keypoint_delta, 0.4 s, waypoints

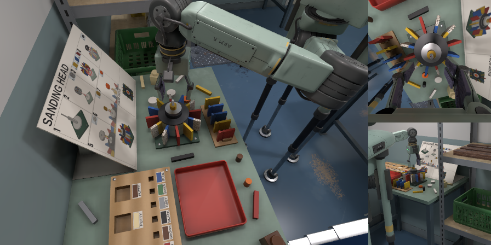R -28 437 446, 0 100 1, -99 0 13, 70. Base. Camera 1392, 0 79 61, 100 0 0

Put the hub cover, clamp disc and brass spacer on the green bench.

R493536479497500495499500501 B500500500
